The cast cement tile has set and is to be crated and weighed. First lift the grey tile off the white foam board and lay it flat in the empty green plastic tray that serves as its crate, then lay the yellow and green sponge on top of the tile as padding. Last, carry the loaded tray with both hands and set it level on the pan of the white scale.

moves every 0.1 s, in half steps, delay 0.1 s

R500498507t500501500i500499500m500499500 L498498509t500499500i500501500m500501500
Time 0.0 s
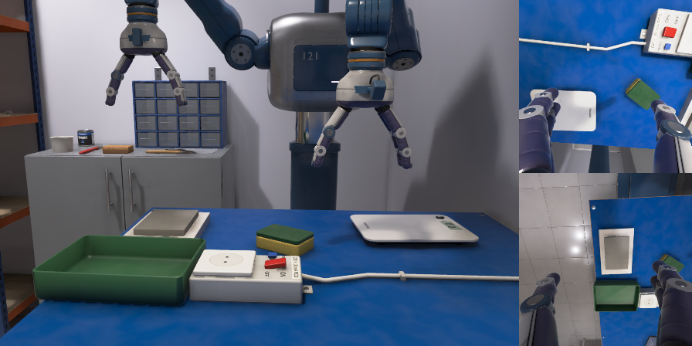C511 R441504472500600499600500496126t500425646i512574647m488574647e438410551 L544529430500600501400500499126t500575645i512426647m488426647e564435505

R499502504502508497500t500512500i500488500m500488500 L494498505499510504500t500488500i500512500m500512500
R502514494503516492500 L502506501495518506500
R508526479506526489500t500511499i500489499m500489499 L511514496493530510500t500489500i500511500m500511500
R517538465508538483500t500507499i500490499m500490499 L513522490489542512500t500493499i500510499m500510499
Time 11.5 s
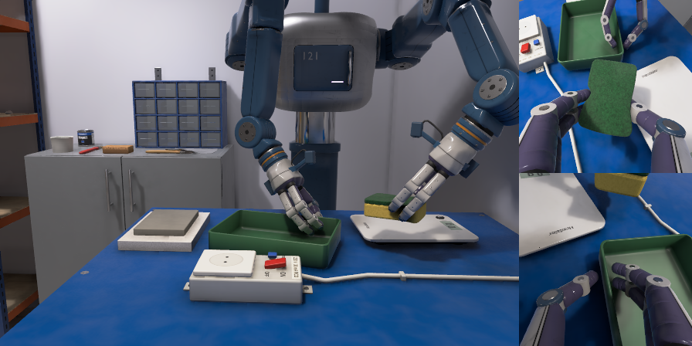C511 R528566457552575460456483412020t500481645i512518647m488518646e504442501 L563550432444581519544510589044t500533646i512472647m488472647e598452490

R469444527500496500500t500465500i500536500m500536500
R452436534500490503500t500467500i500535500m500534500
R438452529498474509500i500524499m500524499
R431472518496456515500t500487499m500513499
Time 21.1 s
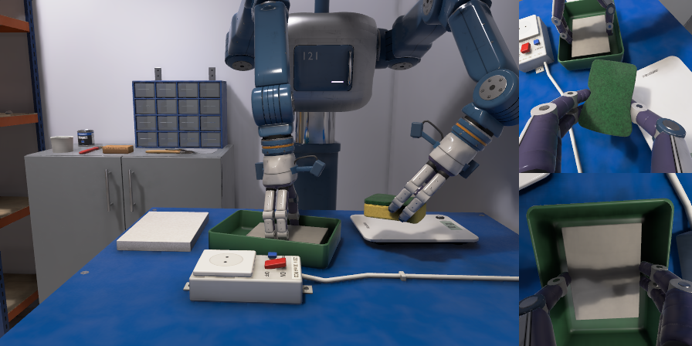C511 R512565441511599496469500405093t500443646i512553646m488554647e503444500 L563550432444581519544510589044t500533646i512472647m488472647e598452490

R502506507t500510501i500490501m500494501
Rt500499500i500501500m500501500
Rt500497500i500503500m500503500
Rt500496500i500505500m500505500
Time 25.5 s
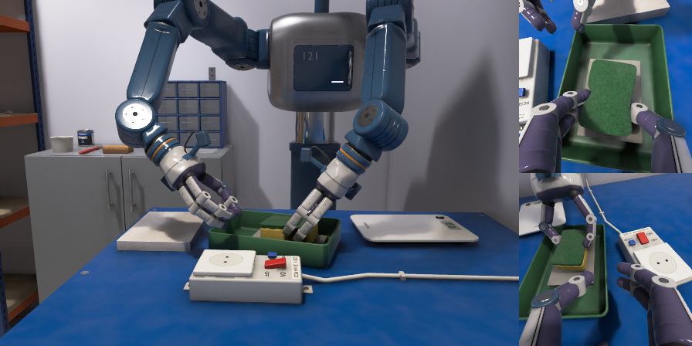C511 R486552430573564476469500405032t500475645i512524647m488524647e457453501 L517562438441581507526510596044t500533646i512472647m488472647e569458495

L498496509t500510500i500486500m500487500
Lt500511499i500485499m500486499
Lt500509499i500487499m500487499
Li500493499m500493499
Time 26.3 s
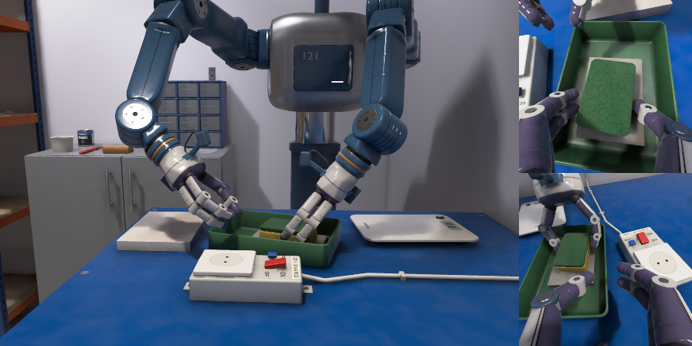C511 R486552430573564476469500405032t500475645i512524647m488524647e457453501 L517563438441581507525510596075t500547645i512455646m488454647e569459495

L525456504
L534442501500500500500
L536444499505492496500t500488500i500512500m500512500
L533458500514476491500
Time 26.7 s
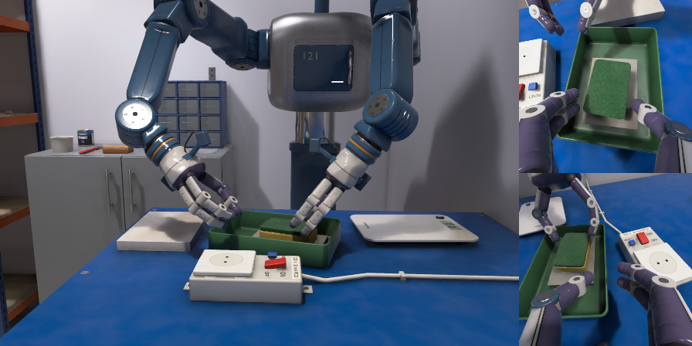C511 R486552430573564476469500405032t500475645i512524647m488524647e457453501 L522556437442581506525510596073t500546645i512456647m488455647e571452495

L524478501522464487500t500488500i500512500m500512500
L519492502525458484500t500488500i500512500m500512500
L515498504526458482500t500496500i500503500m500503500
L514498508526458482500t500486497i500511498m500511498
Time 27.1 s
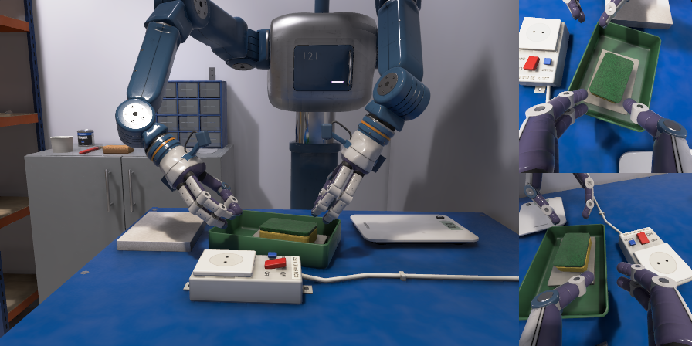C511 R486552430573564476469500405032t500475645i512524647m488524647e457453501 L528551435448585505502495600047t500532645i512469647m488468647e572446497

L513496512526456482500t500497500i500502500m500502500
L512496514526454482500t500486496i500511497m500511497
L512496517528456483500t500502501i500501501m500501501
L514496518528456483500t500493498i500506499m500506499
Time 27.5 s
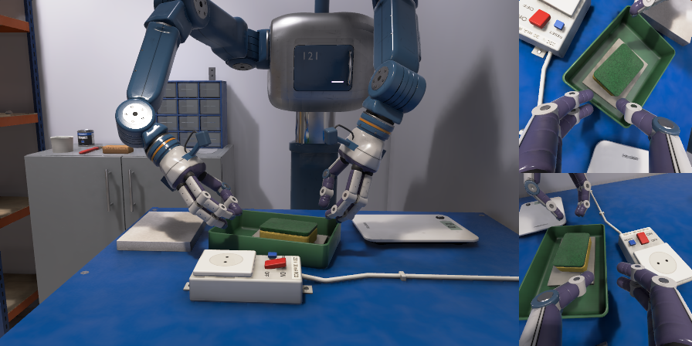C511 R486552430573564476469500405032t500475645i512524647m488524647e457453501 L532551436458591507468478592030t500523644i512476646m488476646e571445498

L513496520526456482500t500506502i500497501m500498501
L510496523525458484500i500498501m500498501
L508496526526456482500
L507496528526456482500
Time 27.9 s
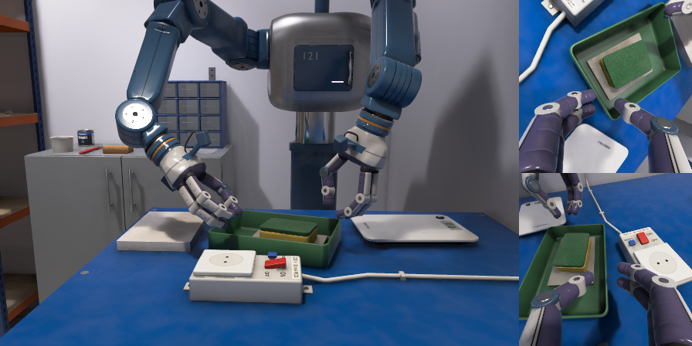C511 R486552430573564476469500405032t500475645i512524647m488524647e457453501 L535551439467593513437468571028t500523645i512478646m488478646e570444498

L505496529525458484500
L505496529525458484500
L502496527524464485500
L502498521517474490500
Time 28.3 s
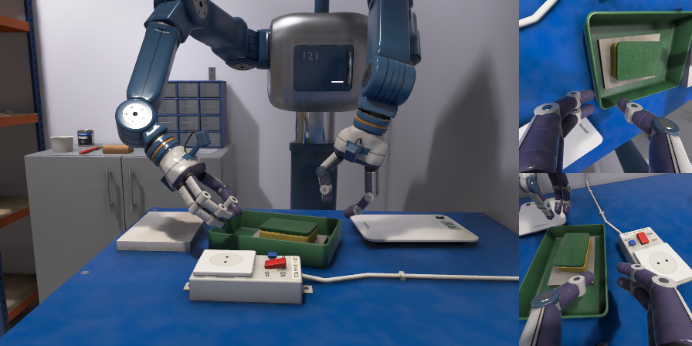C511 R486552430573564476469500405032t500475645i512524647m488524647e457453501 L537551444474594521414467540032t500525645i512476647m488476647e569445499

L501496516509484494500
L499496512
hold
hold
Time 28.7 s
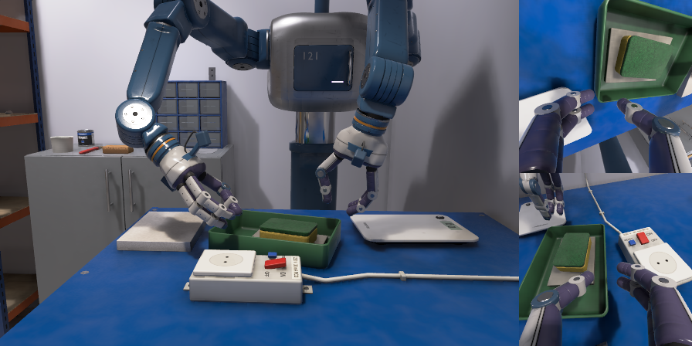C511 R486552430573564476469500405032t500475645i512524647m488524647e457453501 L538551446476594525408470525032t500525645i512476647m488476647e568445498

hold
R499512504 L498514509
R499530504 L498532509502500501500
R501544506 L500546507
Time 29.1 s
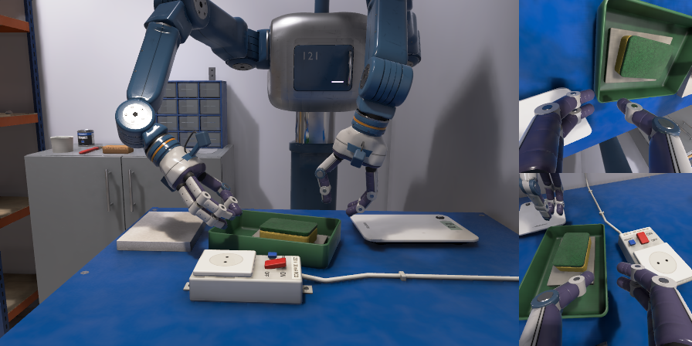C511 R486553430573564476469500405032t500475645i512524647m488524647e457454501 L538552446476594525408470525032t500525645i512476647m488476647e568446498

R501548506 L498548506
R501542506500500500500 L498544509
R501532506 L498534509
R500516507 L500516507
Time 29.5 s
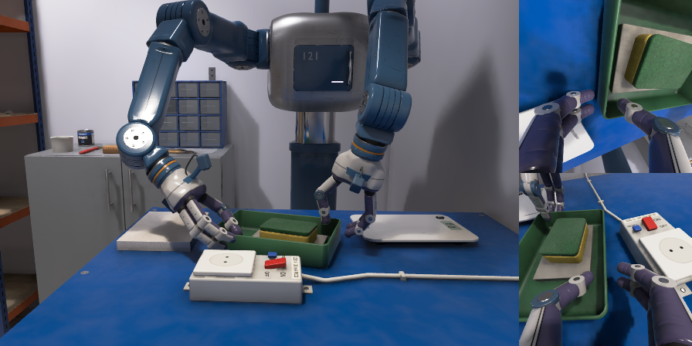C511 R486563430573564476469500405032t500475645i512524647m488524647e459463499 L538563446476593526408469525032t500525645i512476647m488476647e569455495

hold
L498496509
R499496504t500505500i500494500m500495500 Lt500496500i500505500m500505500
L498496509
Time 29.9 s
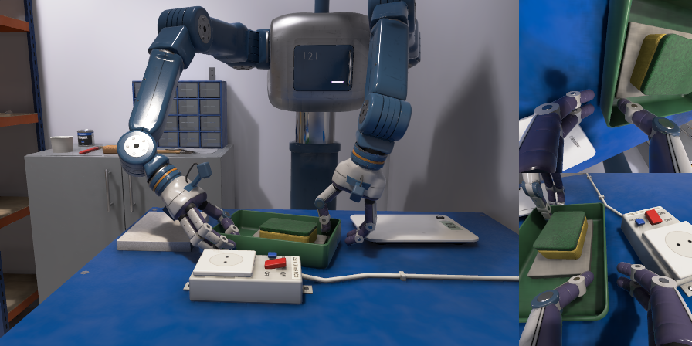C511 R486566430573564476469500405032t500475645i512524647m488524647e459466499 L538565446476594526408469525032t500525645i512476647m488476647e570457495

Rm500495500 Lt500496500i500505500m500505500
Rt500505500i500494500m500495500 Lt500496500i500505500m500505500
Rt500505500i500494500m500495500 Lt500496500i500505500m500505500
Ri500494500m500495500 Lt500496500i500505500m500505500
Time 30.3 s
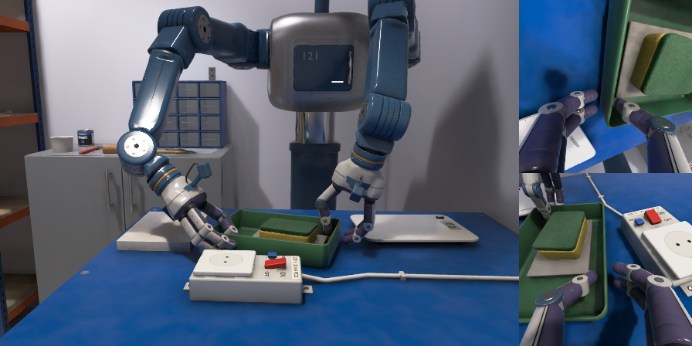C511 R486566430573564476469500405021t500480645i512518647m488519647e459466499 L538565446476594526408469525022t500521645i512482647m488482647e570457495

Rt500505500i500494500m500494500 Lt500496500i500505500m500505500
Rt500505500i500494500m500495500 Lt500496500i500505500m500505500
Rt500505500i500494500m500494500 Lt500496500i500505500m500505500
Rt500505500i500494500m500494500 Lt500496500i500506500m500505500
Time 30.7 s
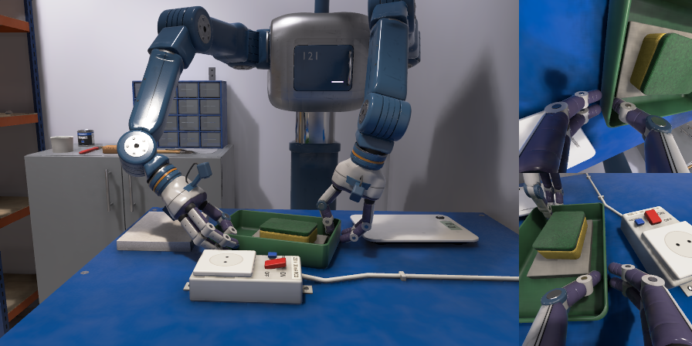C511 R486566430573564476469500405009t500486645i512511647m488512647e459466499 L538565446476594526408469525012t500516645i512487647m488487647e570457495

Rt500505500i500497499m500494499 Lt500496501i500506500m500505500
Rt500505500i500499499m500495500 Lt500496500i500501499m500501499
Rt500506498i500493497m500495498 Lt500495500i500500499m500500499
Rt500517490i500483492m500485492 Lt500499499i500503499m500503499
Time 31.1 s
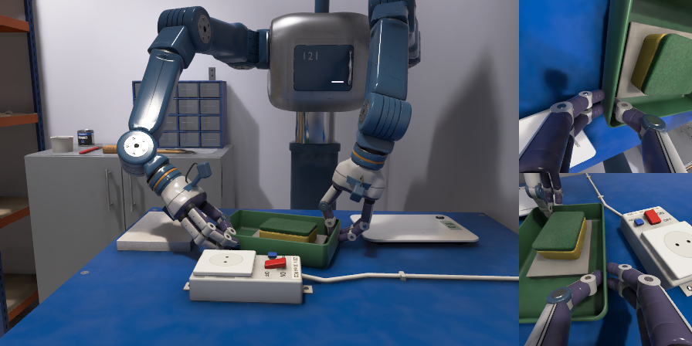C511 R486566430573564476469500405001t500490646i512509647m488508647e459466499 L538565446476594526408469525004t500511646i512491648m488491647e570457495

Rt500527482i500474486m500476486 Lt500488494i500513495m500512495
Rt500529479i500473485m500475485 Lt500477487i500523490m500522490
Rt500529480 Lt500470480i500528485m500527486
Li500526485m500525486
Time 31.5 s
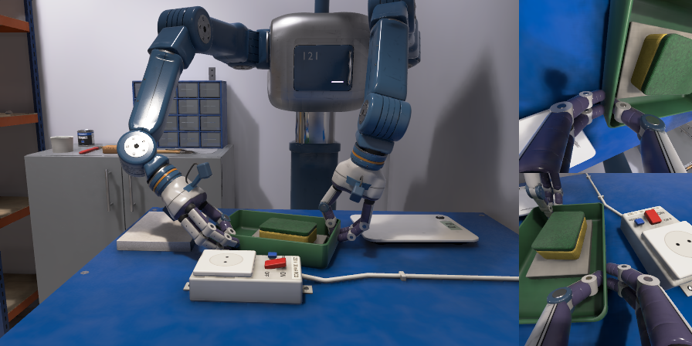C511 R486566430573564476469500405000t500492645i512507647m488507646e459466499 L538566446476594526408469525000t500510645i512493647m488493646e570457495

Lt500470480i500525486m500523487
Lm500523487
hold
hold
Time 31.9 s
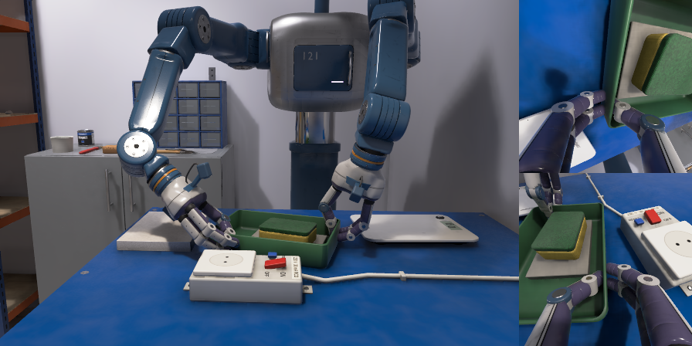C511 R486566430573564476469500405000t500492644i512507646m488507646e459466499 L538566446476594526408470525000t500509645i512494646m488494646e570457495

hold
hold
L497492508
hold
hold
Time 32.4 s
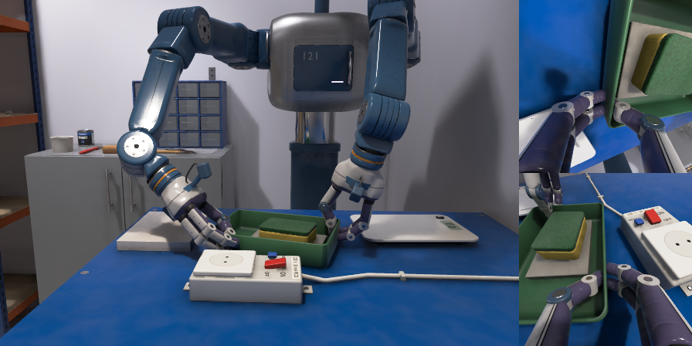C511 R486566430573564476469500405000t500492644i512507647m488507646e459466499 L538565446476594526408470525000t500509645i512493646m488494646e570457495

hold
R500482507 L498480509
R500468507 L500466507
R500458507 L500456507
R501454506 L498452509
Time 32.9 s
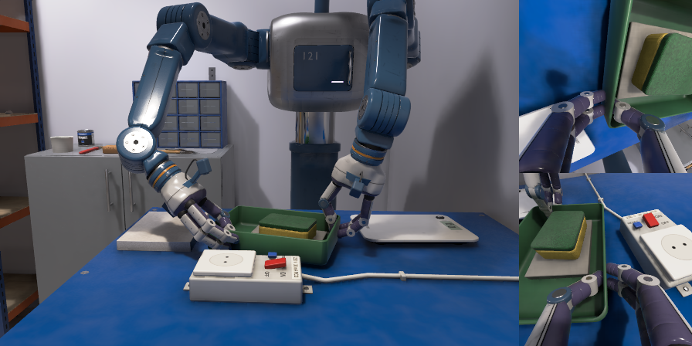C511 R486563430573564476469500405000t500492644i512507647m488507646e459463499 L538563446476594526408470525000t500509645i512494646m488494646e569454496

R501456506 L498454509
R498462506 L497460508
R498478506 L497476508
hold
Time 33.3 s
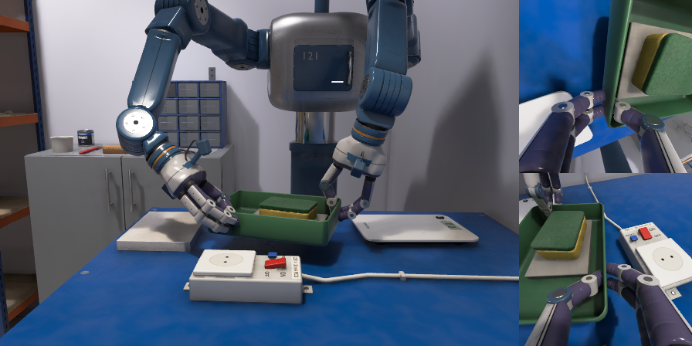C511 R486555430573564476469500405000t500492644i512507647m488507646e458456501 L538554446476594525408470525000t500509645i512494646m488494646e569448498

hold
L500494507
hold
hold
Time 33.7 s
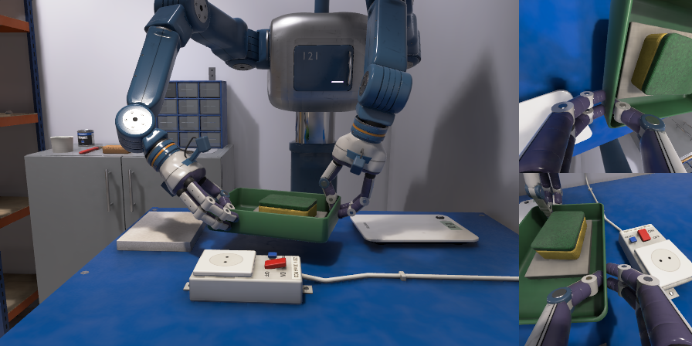C511 R486554430573564476469500405000t500492644i512507647m488506646e458455501 L538554446476594526408470525000t500509645i512494646m488494646e569448498

R502494507
hold
R501496506
hold
hold
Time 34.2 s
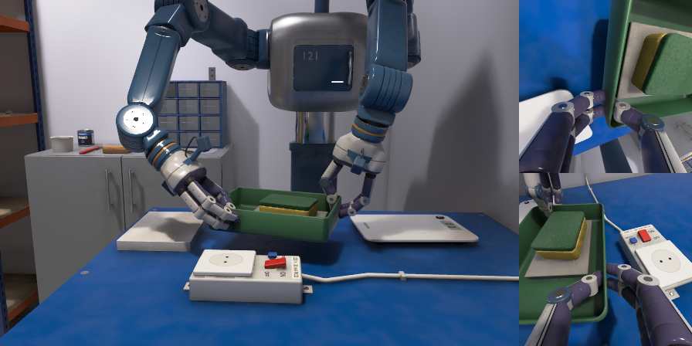C511 R486554430573564476469500405000t500492644i512507647m488507646e458455501 L538554446476594526408470525000t500509645i512493646m488494646e569447498

R517496510499496502500 L514494515499498502500
R538496513499494502500 L533494525499494502500
R561496519500490500500 L553496535500490503500
R579496522500488500500 L569496542500488503500
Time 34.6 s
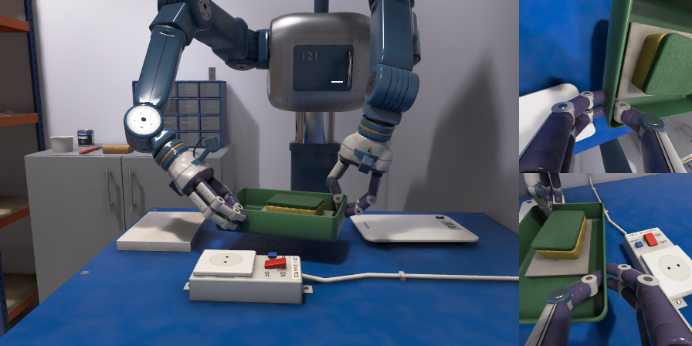C511 R491555431573564478472500404000t500492644i512507647m488506646e460454500 L542554449476594524407470522000t500509645i512494646m488494646e570444498

R586496522500488500500 L575496547500488503500
R586496522498488499500 L573496546499488502500
R586498525498486499500 L575496544500488500500
R586496525500486500500 L575496544500486500500
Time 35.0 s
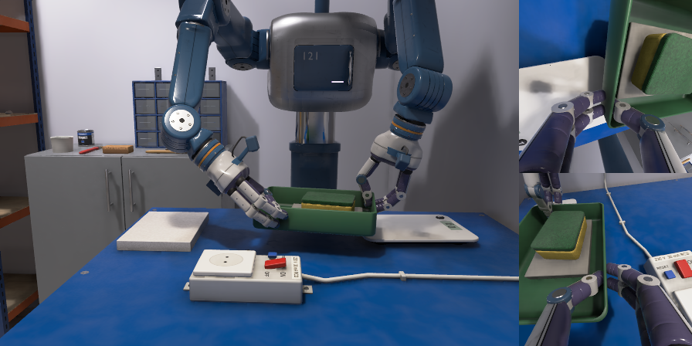C511 R509555435575564485481500402000t500492644i512507647m488507646e470452498 L558554457473594522406469514000t500509645i512493646m488494646e578435499

R589496525500486500500 L576498545500486500500
R587496524498486499500 L575498544500488500500
R588498526498486499500 L573498546500488500500
R586498525501486498500 L572498544500488500500
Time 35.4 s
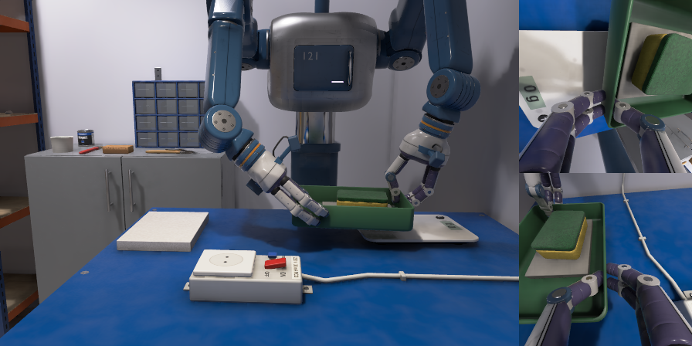C511 R528555439576565493491500400000t500492644i512507647m488506646e484451497 L575554466471594519405469504000t500509645i512493646m488494646e592429500

R586498525501488498500 L573498543500488500500
R585500527498488499500 L570502540500488500500
R572510524498490499500 L560514533500490500500
R556522522500494497500 L546524525500494500500
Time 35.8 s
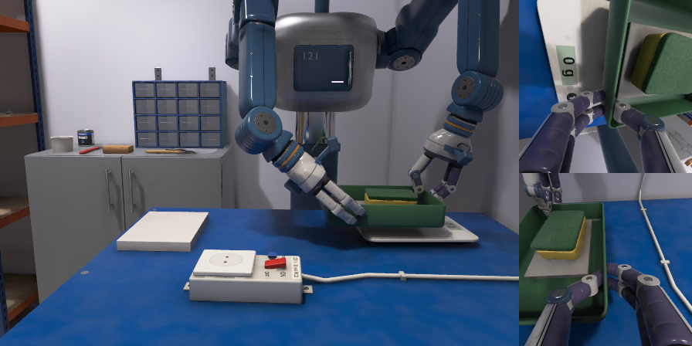C511 R545556443576565499499500400000t500492644i512507647m488507646e497451497 L589555474469593517405469496000t500509645i512493646m488494646e612426503

R532526517 L528526513
R513520512501498498500 L512522504
R503510510 L503510502
R503502510
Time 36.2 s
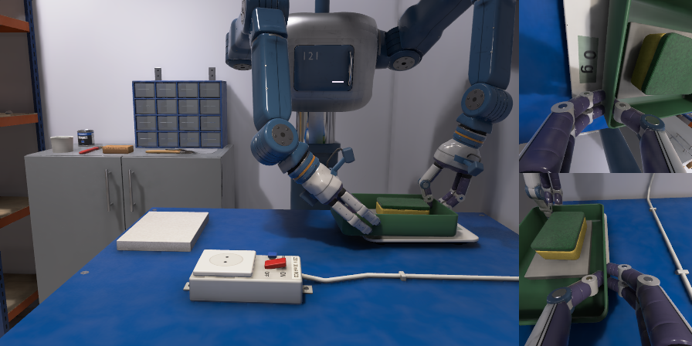C511 R551561445576565501501500400000t500492644i512507647m488507646e502456497 L594561477468593516405469494000t500509645i512493646m488493646e621430502

hold
R503496510
hold
R501498508 L502498501
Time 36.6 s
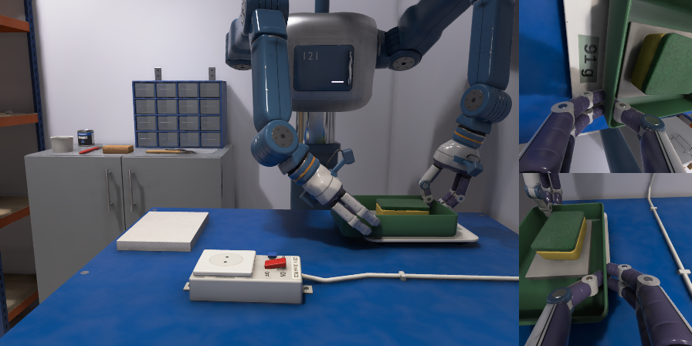C511 R551561445576564501501500400000t500492644i512507647m488507646e502457497 L594561477469594516405469495000t500509645i512493646m488493646e621430502

R501500508t500522487i500480490m500481490 L502502501t500477486i500520490m500517491
Rt500508496i500493497m500493497 Lt500492496i500507497m500506497
Rt500499500i500501500m500501500 Lt500501500i500499500m500499500
Rt500497500i500503500m500503500 Lt500503500i500497500m500497500
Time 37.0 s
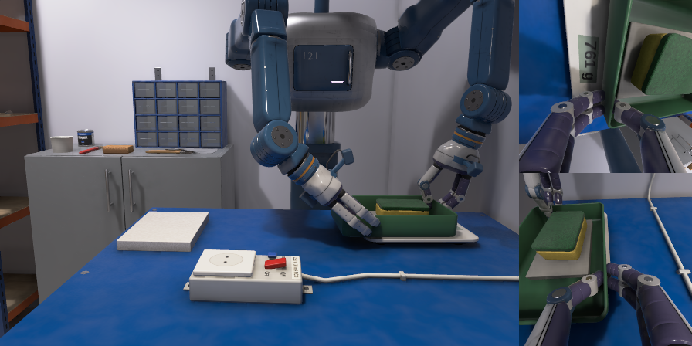C511 R551561445577564501501500400000t500492644i512508647m488508646e502457497 L594561477469594516405469495000t500510645i512492647m488493646e621431502

R502500507t500495500i500504500m500504500 Lt500505500i500495500m500496500
Rt500487500i500512499m500512499 Lt500512500i500487500m500488500
R501496506498500499500t500489501i500513499m500513500 Li500487499m500488500
Rt500493501i500509500m500508500 Lt500506501i500492500m500492501
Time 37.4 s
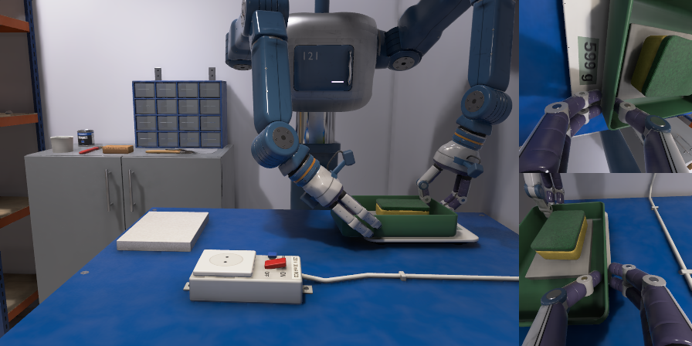C511 R551562445576564501501500400014t500484645i512515646m488515646e502458497 L594562476468593516405469495016t500518645i512484647m488485646e620431502

Ri500503501 Lt500501500i500498500
Ri500499500m500499500
R501494506 L503494502
R498482506i500499500 L505478504
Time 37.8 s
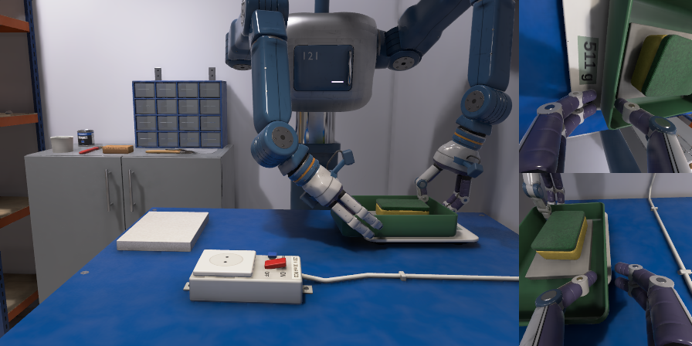C511 R551562445577564501501500400024t500479645i512521647m488520646e502457497 L594562476468593516405469495025t500521645i512480647m488480647e620431502

R494466508 L511458506
R484446511 L527438508
R475434513500500500500 L544426511
R458436519 L566422512501498498500
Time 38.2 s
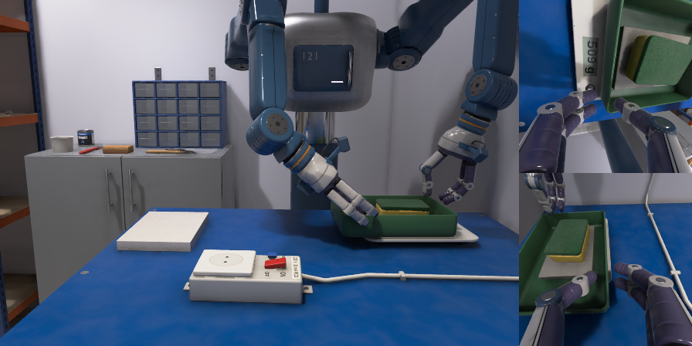C511 R547554445577564501501500400024t500479645i512520647m488520646e501451498 L596553477469594516405469495024t500521645i512480647m488480647e625426507

R527510511 L516504509502502501500
hold
hold
hold
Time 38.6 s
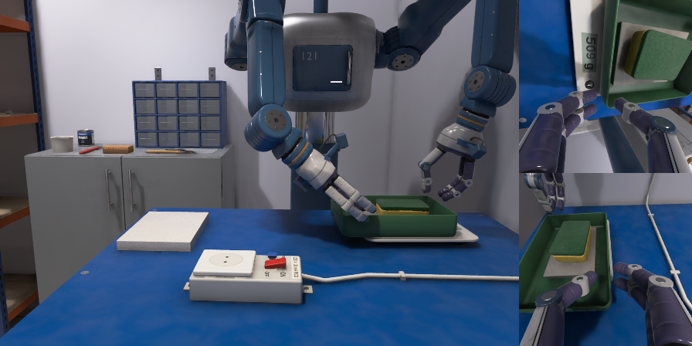C511 R548554446577564501501500400024t500479645i512520647m488520646e501450498 L596552478469594517405469496024t500521645i512480647m488480647e625425508

hold
R494488508 L504484498499498492500
R479476512 L500464493499498482500
R459464514 L499444484499500474500
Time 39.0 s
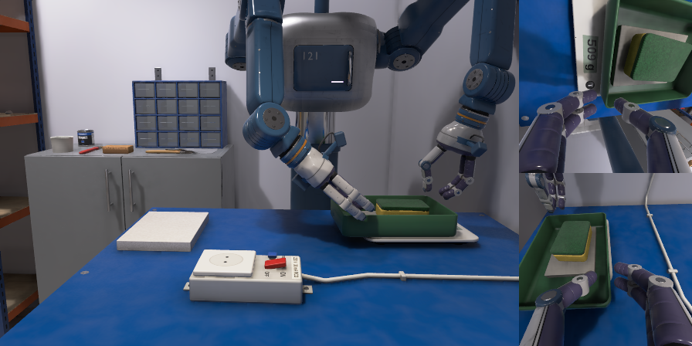C511 R547553446576565501501500400024t500479645i512520647m488520646e500449498 L596551477472595516404473495024t500521645i512480647m488480647e624423508

R443456519498500499500 L500432480499500472500
R437450520 L504438481498500473500
R443452519 L509454484498500479500
R458462516 L509476492500500487500
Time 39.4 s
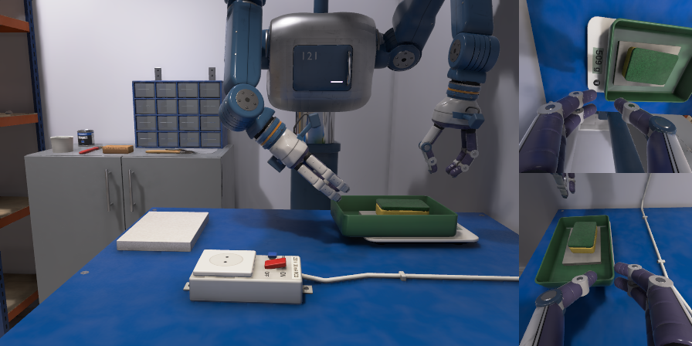C511 R534544449577564500501499400024t500479645i512520647m488520646e493440500 L596538472491598515400492496024t500521645i512480647m488480647e610413513

R470472510
R482484507
hold
hold
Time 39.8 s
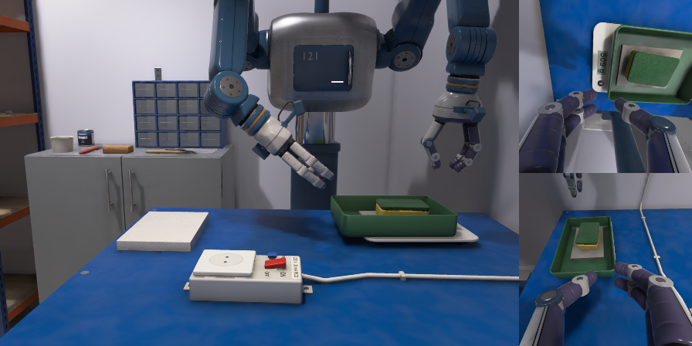C511 R528539450577564500501499400024t500479645i512520647m488520646e486435502 L597536471495599515400496496024t500521645i512480647m488480647e606411514

hold
hold
R502498504
L504500505
hold
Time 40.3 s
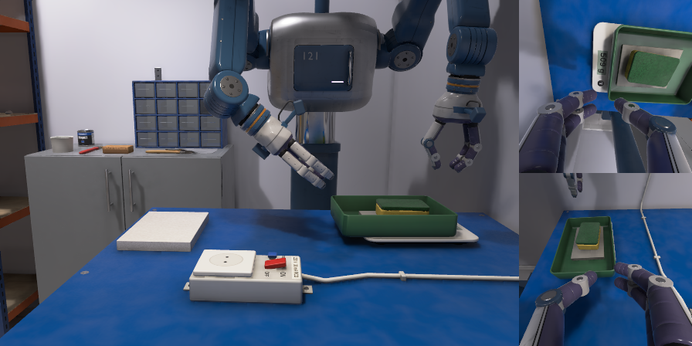C511 R529539450577564500501499400024t500479645i512520647m488520646e486435502 L597537471495599515400495496024t500521645i512480647m488480647e606411514

hold
hold
hold
hold
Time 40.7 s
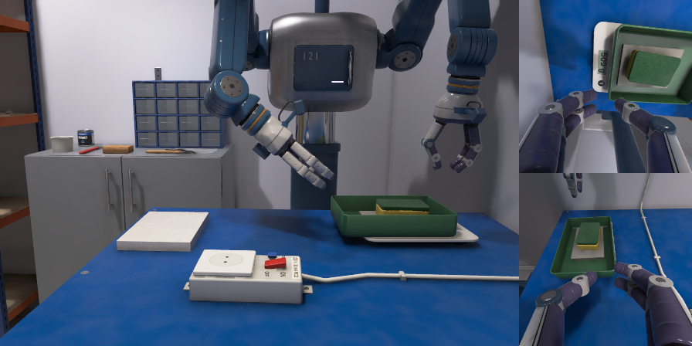C511 R529539450577564500501499400024t500479645i512520647m488520646e486435502 L598537471495599515400495496024t500521645i512480647m488480647e606412514

hold
hold
hold
hold
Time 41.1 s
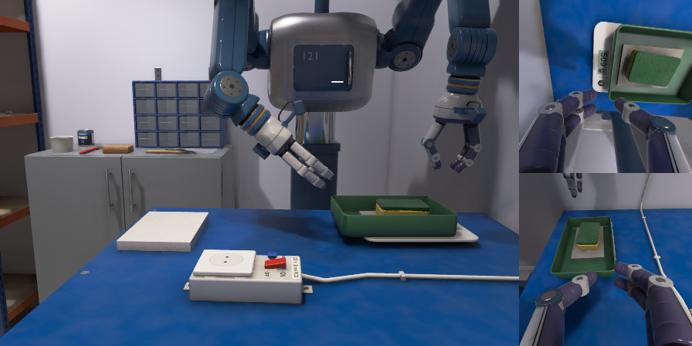C511 R529539450577564500501499400024t500479645i512520647m488520646e486435502 L598537471495599515400495496024t500521645i512480647m488480647e606412514

hold
hold
hold
hold
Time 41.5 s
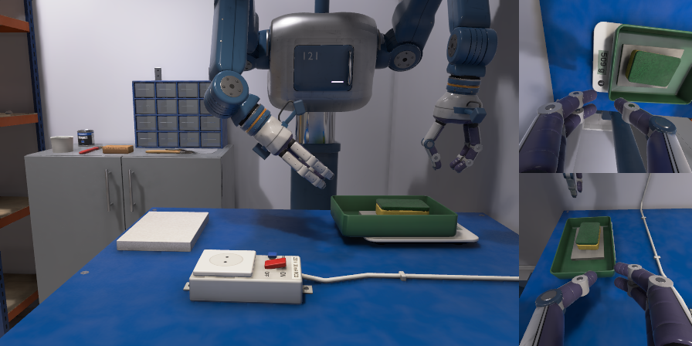C511 R529539450577564500501499400024t500479645i512520647m488520646e486435502 L598537471495599515400495496024t500521645i512480647m488480647e606412514

done
